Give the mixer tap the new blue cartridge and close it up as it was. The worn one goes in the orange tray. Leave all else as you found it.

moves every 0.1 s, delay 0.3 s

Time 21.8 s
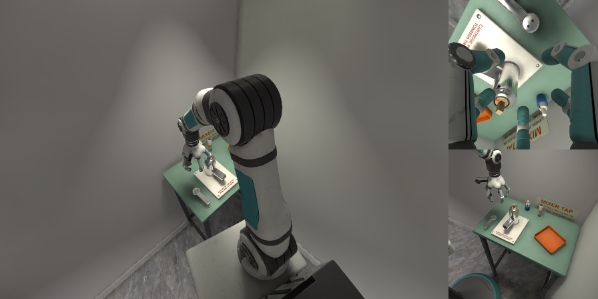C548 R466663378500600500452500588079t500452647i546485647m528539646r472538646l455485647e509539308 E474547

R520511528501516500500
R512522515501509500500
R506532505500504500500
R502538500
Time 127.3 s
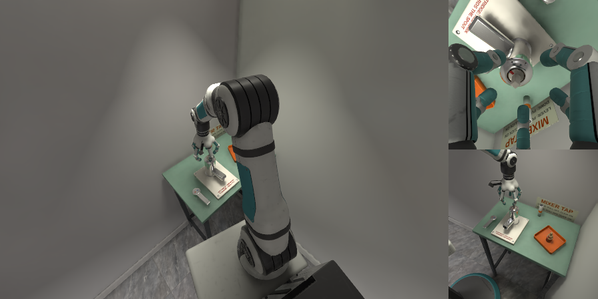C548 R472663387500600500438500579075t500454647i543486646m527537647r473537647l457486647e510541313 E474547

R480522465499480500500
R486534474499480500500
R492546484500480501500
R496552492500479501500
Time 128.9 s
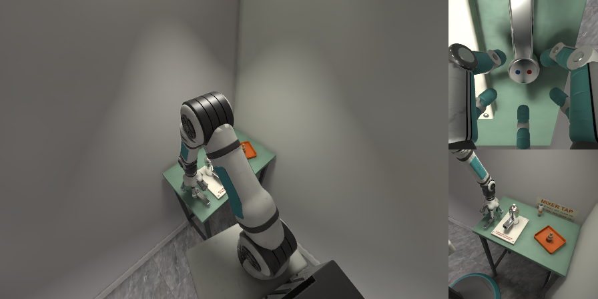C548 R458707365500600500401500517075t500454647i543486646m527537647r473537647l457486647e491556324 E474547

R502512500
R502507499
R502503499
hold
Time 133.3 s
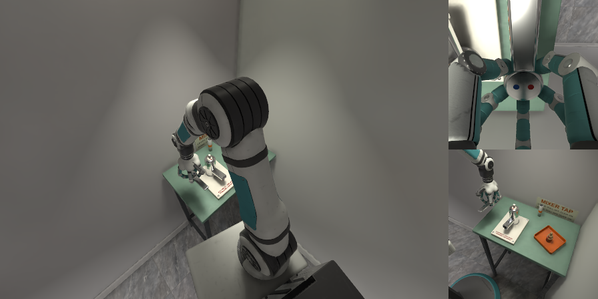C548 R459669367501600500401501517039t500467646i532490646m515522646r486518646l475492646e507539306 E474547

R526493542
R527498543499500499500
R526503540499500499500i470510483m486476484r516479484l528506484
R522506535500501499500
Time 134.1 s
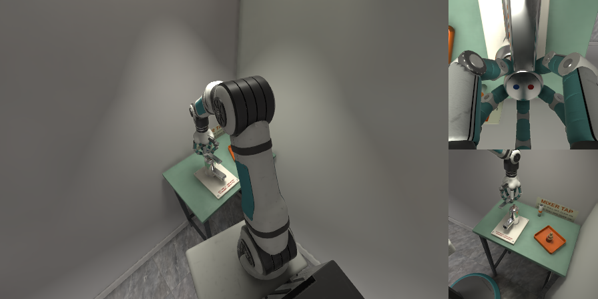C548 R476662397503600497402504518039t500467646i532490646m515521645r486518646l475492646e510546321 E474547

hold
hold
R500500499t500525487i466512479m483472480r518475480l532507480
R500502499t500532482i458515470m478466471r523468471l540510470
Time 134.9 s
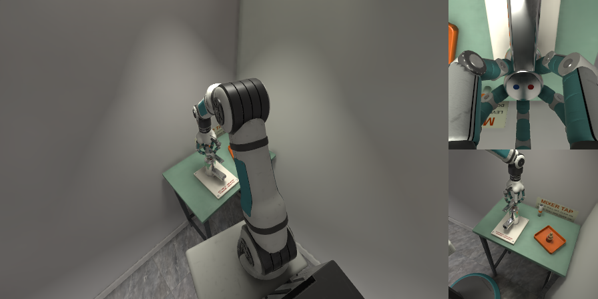C548 R477666399504600497402504519038t500467646i532490646m515521645r486518646l476492646e509547323 E474547

R501510499i456514467m478464469l541511469
R501509499500500500500
R500511499
R500515499t500532481i457513470m476466468r525467467l540514467
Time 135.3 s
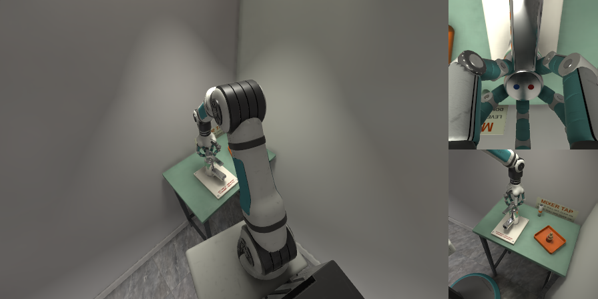C548 R477672399504600496402504518038t500467646i532490646m515521645r486517645l476491645e508549326 E474547

hold
hold
hold
R501510499
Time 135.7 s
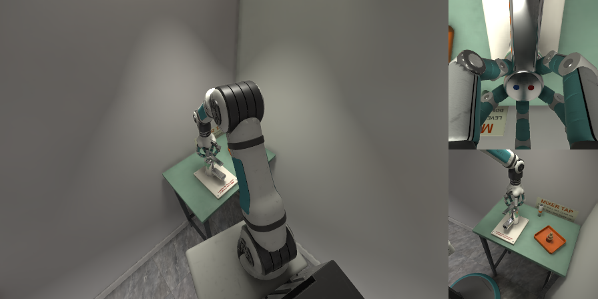C548 R477673400504600497402504518037t500467645i532490646m515521645r486517645l476492645e507550328 E474547

R501506499
R500502499
R500498499
R500497499
R501496499
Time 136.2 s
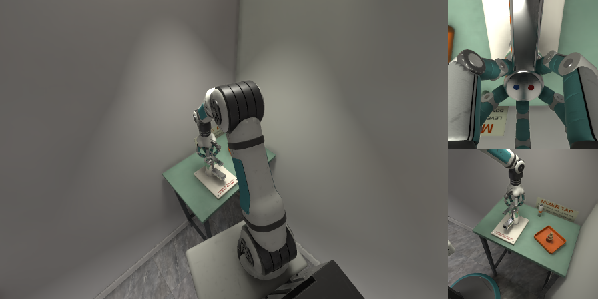C548 R477673400504600496402505518038t500467645i532490646m515521645r486517645l476492645e507550327 E474547

hold
R500496499
hold
hold
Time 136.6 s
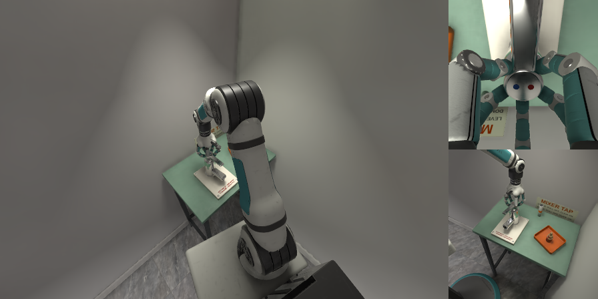C548 R477672399504600496402505518038t500467645i532490646m515521645r486517645l476492645e508550326 E474547

R500497499t500518492i475508488m486480487r514481486l523508486
R500498499t500499500i499500500m500499500r500499500l501500500
R500499499500499500500i501500500m500501500r500501500l500500501
R501499499l500501500
Rt500501499m500500499r500500499l500501499
Rt500500499i500500499
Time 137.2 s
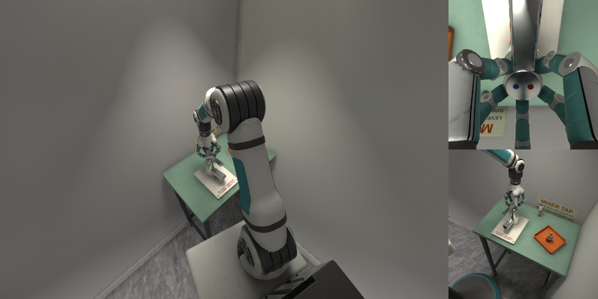C548 R477672399504600496402505518041t500465646i533489647m515522646r485518646l474491646e508549326 E474547

Rt500496500i504499500m503503500r498504500l496499499
R501499499t500490501i508497500m509511501r493512501l488496500
R501495499t500486501i511496500m511514501r488519501l481494500
R502490499t500487501i511496500m510514501r488518501l483495500
R503482498t500491500i508497500m507510500l488497500
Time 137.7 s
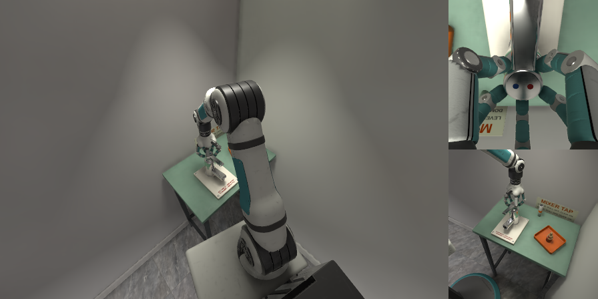C548 R477672399504600496402505518047t500462646i536489646m517524645r484521645l472490646e508550326 E474547

R503474497t500497500m504505500
R504466494501500501500i501499500
R507461490502500502500t500502500
R512466479t500502500
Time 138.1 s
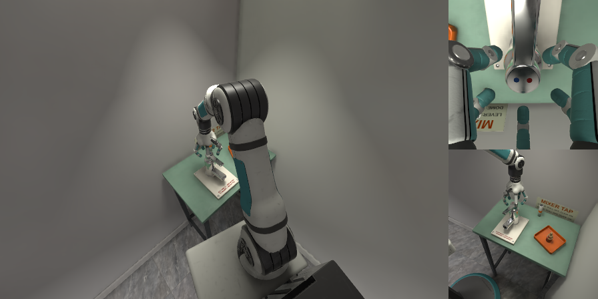C548 R478665398504600496402505518084t500447646i548485646m529540646r471539647l453485646e509547322 E474547

R515476469501500501500
R515487465501500502500
R514494468501500502500
R509498480
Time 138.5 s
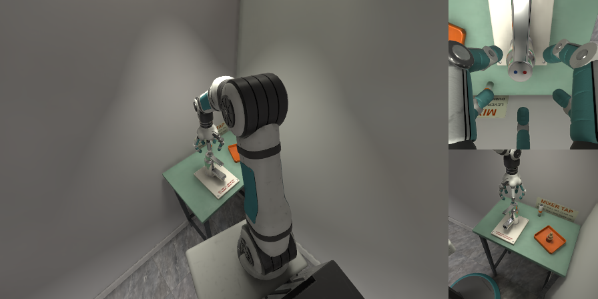C548 R481653392502600498402502518084t500449646i548484646m529540646r471540647l452485646e514541313 E474547

R504499493500500500500
hold
hold
hold
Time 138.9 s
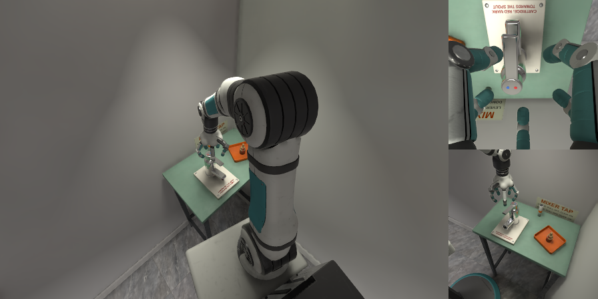C548 R485650382500600500402500518084t500449647i548484646m529540646r471540647l452485646e519535302 E474547

hold
hold
hold
hold
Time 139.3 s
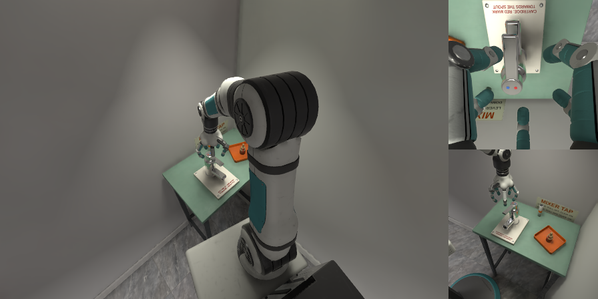C548 R485650382500600500402500518084t500449647i548484646m529540646r471540647l452485646e519535301 E474547

hold
hold
hold
hold
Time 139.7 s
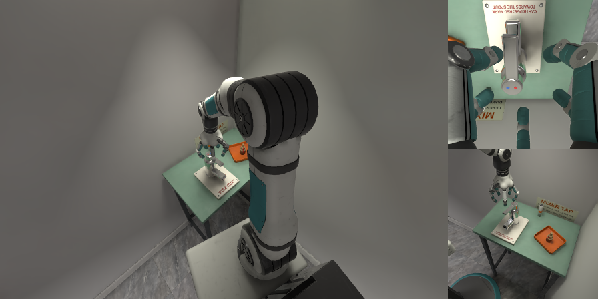C548 R485650382500600500402500518084t500449647i548484646m529540646r471540647l452485646e519535301 E474547

hold
hold
hold
hold
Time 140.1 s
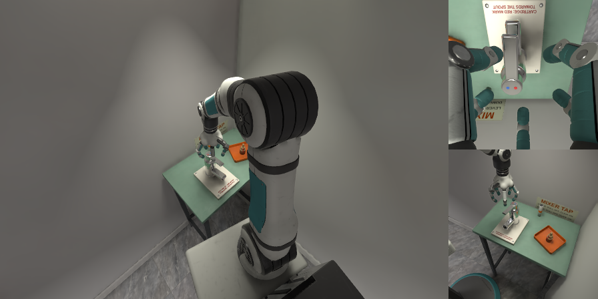C548 R485650382500600500402500518084t500449647i548484646m529540646r471540647l452485646e519535301 E474547

done
